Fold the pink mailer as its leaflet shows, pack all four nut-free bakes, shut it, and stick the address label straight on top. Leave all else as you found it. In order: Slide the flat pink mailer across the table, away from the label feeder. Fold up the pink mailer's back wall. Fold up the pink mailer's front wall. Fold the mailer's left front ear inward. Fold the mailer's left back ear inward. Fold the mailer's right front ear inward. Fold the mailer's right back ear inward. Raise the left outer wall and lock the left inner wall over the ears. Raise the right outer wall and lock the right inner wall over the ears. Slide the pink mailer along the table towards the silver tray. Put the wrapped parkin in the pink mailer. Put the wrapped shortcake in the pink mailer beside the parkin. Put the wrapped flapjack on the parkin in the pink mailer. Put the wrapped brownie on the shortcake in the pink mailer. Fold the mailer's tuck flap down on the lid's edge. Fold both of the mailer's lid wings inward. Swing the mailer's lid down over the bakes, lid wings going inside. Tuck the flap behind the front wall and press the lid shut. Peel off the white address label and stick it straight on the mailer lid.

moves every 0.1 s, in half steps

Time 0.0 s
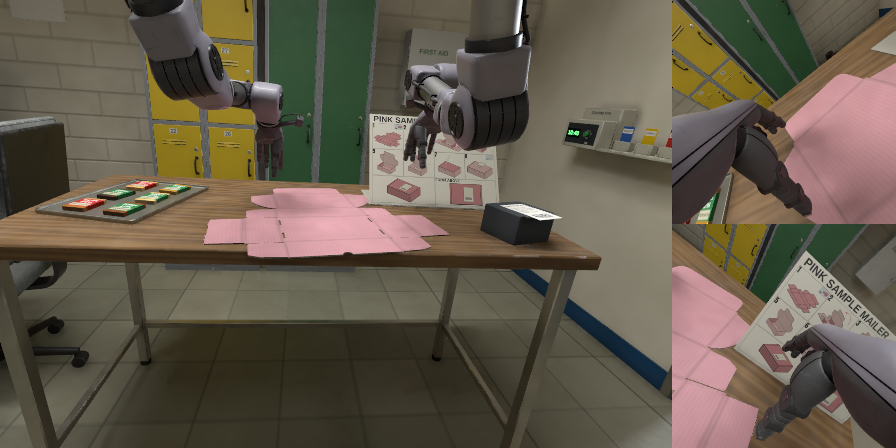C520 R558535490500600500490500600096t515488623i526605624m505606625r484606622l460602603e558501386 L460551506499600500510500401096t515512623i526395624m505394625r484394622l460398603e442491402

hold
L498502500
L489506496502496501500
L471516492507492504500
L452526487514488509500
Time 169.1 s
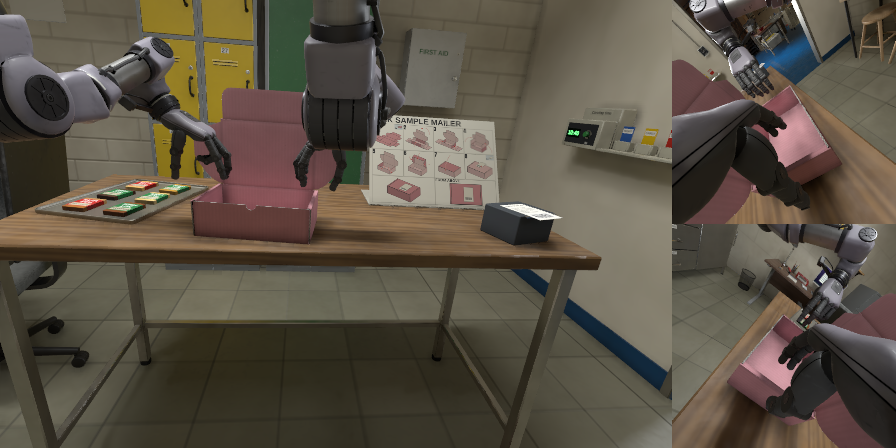C520 R495543440488599499401488497050t515515624i523579626m505579626r486580621l465580609e505503368 L429543441507600499400507498096t515509624i526397625m505397626r489460580l473462581e403507366

Lr500501490l500502481
Lr500499495l500500495
Li500499500r500499496l500500497
hold
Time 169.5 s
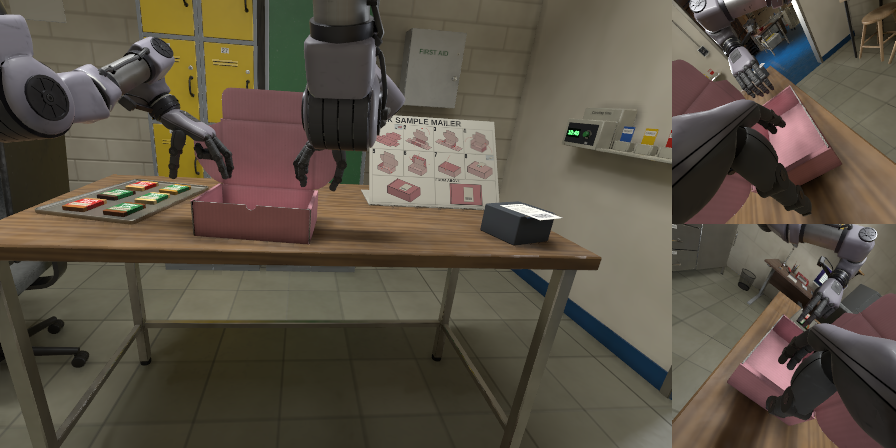C520 R495543440488599499401488497050t515515624i523579626m505579626r486580621l465580609e505503368 L429543441507600499400507498096t515512623i526394624m505393626r489460567l473463562e403507366

Ll500499498 B498502496
B494506487
B488511476
B483517466
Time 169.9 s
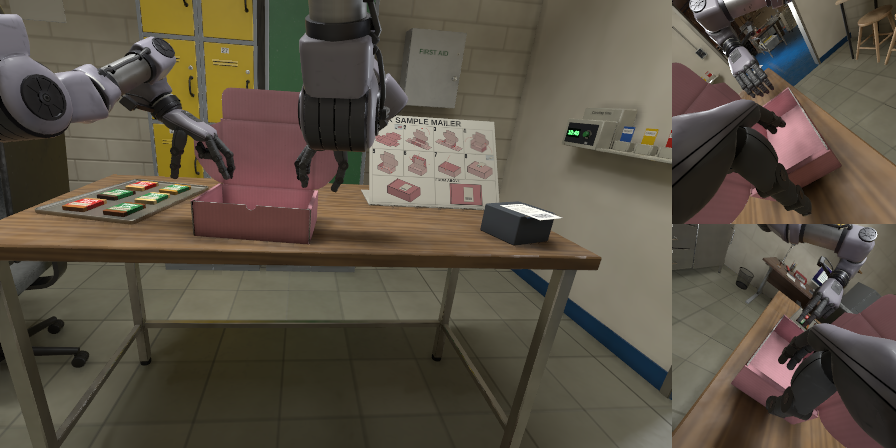C520 R496543436488599500401488500050t515515624i523579626m505579626r486580621l465580609e504503364 L431542440507600499400507501096t515512623i526394624m505393626r489460566l473462560e402507365

B478522457
B475527448
B471532439
B468535433
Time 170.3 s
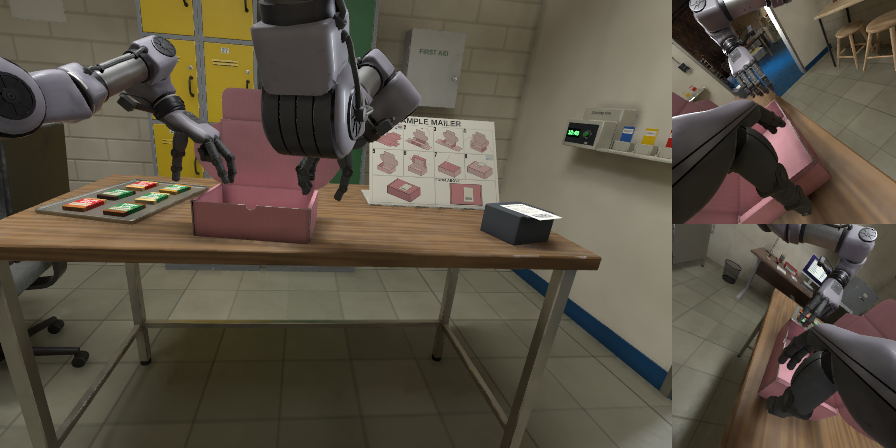C520 R498543419488599501402488514050t515515624i523579626m505579626r486580621l465580609e495503346 L434543432507600497401507516096t515512623i526394624m505393626r489460566l473462560e394507362

B465538427
B463541421
B462542419
B461543417
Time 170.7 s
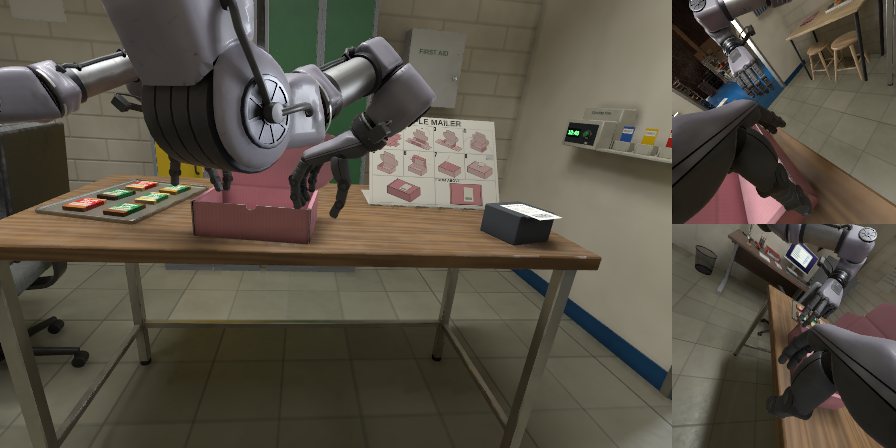C520 R496543393489599504407488536050t515515624i523579626m505579626r486580621l465580609e478503322 L436543419506600496407507537096t515512623i526394624m505393626r489460566l473462560e383507360

B461544415
B461544416
B462543418
B462543419
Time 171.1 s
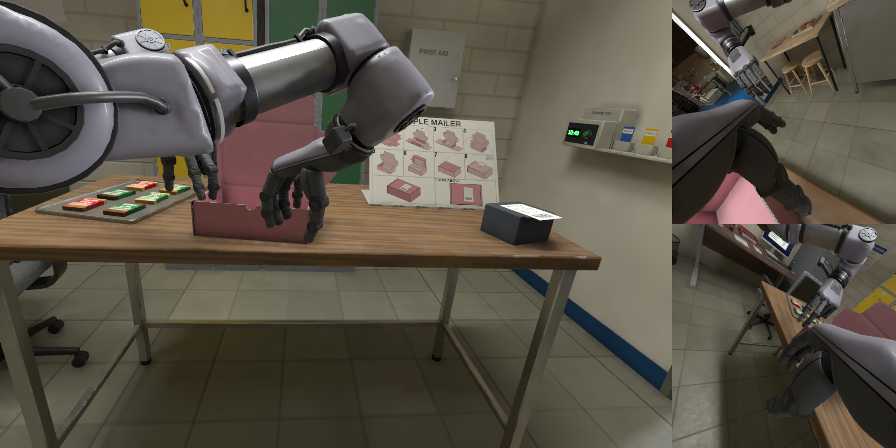C520 R488543365490599507419488557050t515515624i523579626m505579626r486580621l465580609e453503301 L436543405505600495419507558096t515512623i526394624m505393626r489460566l473462560e370507361

B464540424
B467536431
B470533436
B474528444
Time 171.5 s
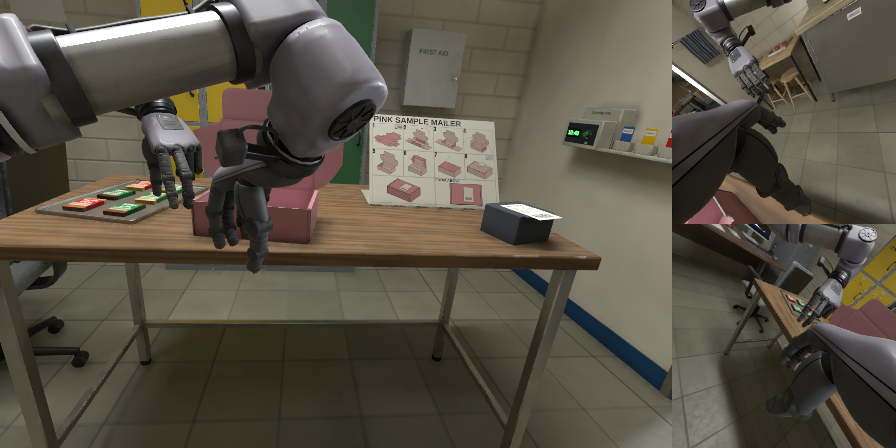C520 R475543344491599508432488573050t515515624i523579626m505579626r486580621l465580609e428503289 L433543394504600494433507574096t515512623i526394624m505393626r489460566l473462560e359507364

B477524452
B481519461
B486515471
B491509482
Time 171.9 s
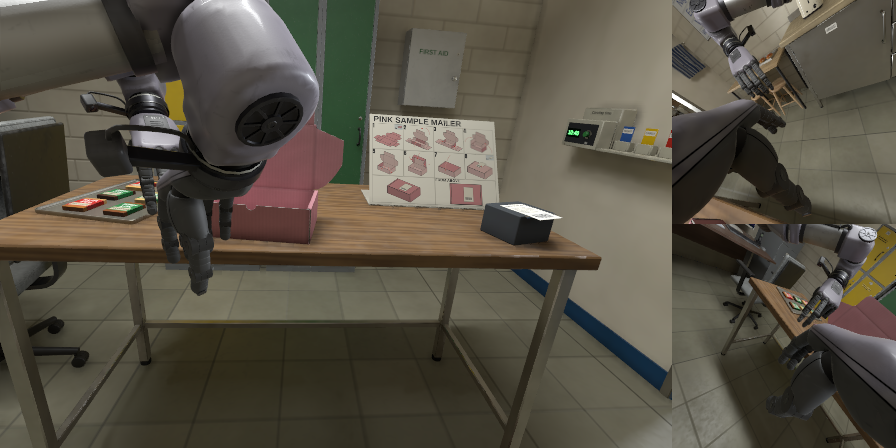C520 R466543333493599509441488580050t515515624i523579626m505579626r486580621l465580609e413503284 L430543388503600493442507581096t515512623i526394624m505393626r489460566l473462560e353507367

B496504492
hold
hold
hold
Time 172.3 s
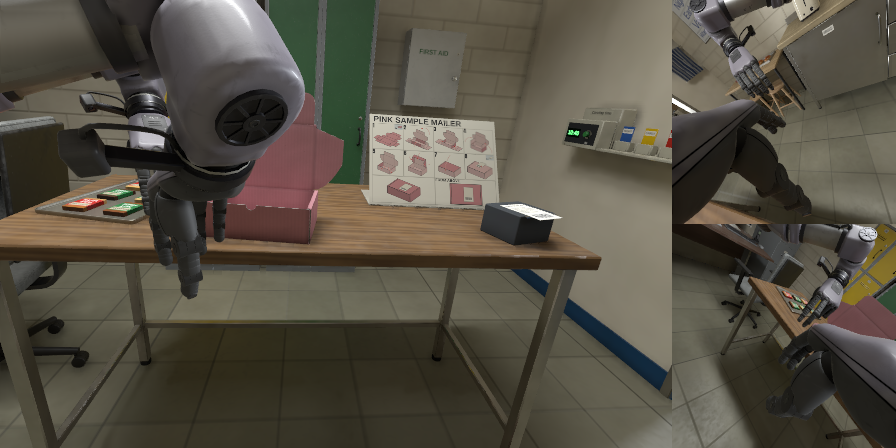C520 R466543332493599509442488581050t515515624i523579626m505579626r486580621l465580609e411503283 L430543387503600493443507582096t515512623i526394624m505393626r489460566l473462560e353507367

hold
hold
hold
R500504500 L500504500
R500514500e500514500 L500514500e500514500
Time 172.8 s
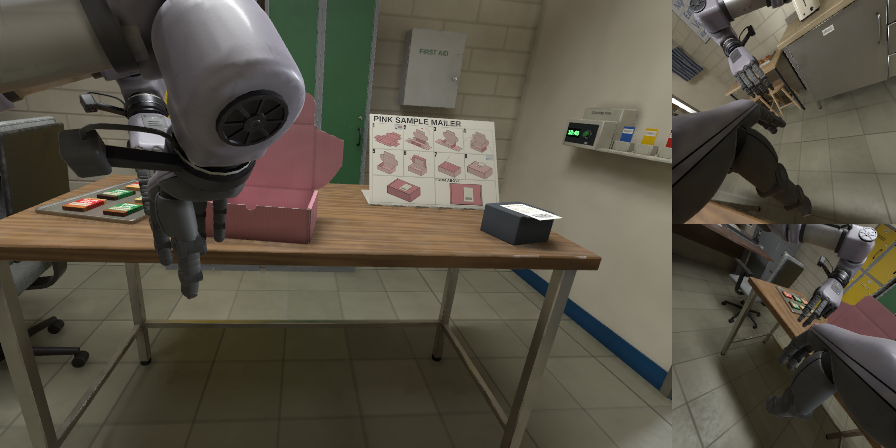C520 R466543332493599509442488581050t515515624i523579626m505579626r486580621l465580609e411503283 L430543387503600493443507582096t515512623i526394624m505393626r489460566l473462560e353507367

R500528500e500530500 L500528500e500530500
R500532500e500536500 L500532500e500536500
R500522500e500526500 L500522500e500524500
hold
